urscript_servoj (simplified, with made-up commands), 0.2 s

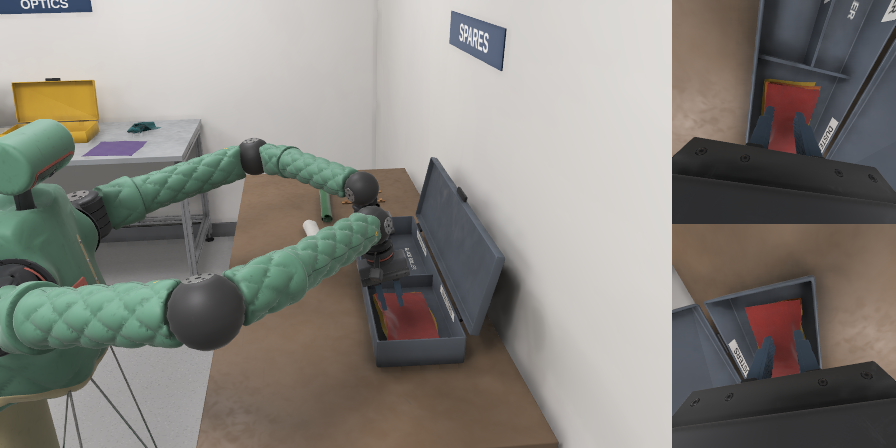R joints 110 30 -107 91 95 -75 -32, 891 -83 938, 24 1 -97, -97 -2 -24, 28. L joints 99 37 -91 93 86 -86 -33, 889 141 938, 23 0 -97, 97 1 23, 28. Torso joints 496. Base. Camera 714 -1256 1686, 4 91 -42, 100 -5 -2
right: servoj([1.9131, 0.5277, -1.8648, 1.5902, 1.6517, -1.3148, -0.5529])
right: rq_move(189)
left: servoj([1.7252, 0.6409, -1.5938, 1.6233, 1.4924, -1.4938, -0.5721])
left: rq_move(190)
set_torso([0.496])
set_base([0.000, 0.000, 0.0000])

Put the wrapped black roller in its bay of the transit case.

right: servoj([1.9244, 0.5083, -1.8615, 1.6102, 1.6816, -1.3309, -0.5385])
right: rq_move(159)
left: servoj([1.7280, 0.6961, -1.5839, 1.6569, 1.5181, -1.5164, -0.5954])
left: rq_move(160)
set_torso([0.494])
set_base([0.000, 0.000, -0.0004])
